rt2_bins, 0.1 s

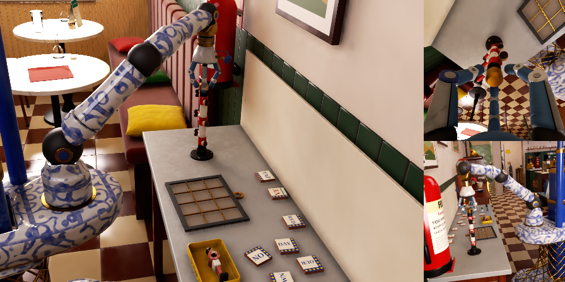R 587 132 282, 0 0 -100, -100 -1 0, 43, tips 0 -29 146, 26 14 146, -26 15 146. Base. Camera -140 -1165 841, 45 76 -46, 87 -49 4

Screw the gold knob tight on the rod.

0 128 128 128 128 128 128 178 128 128 128 128 128 128 128 128 128 128 128 128
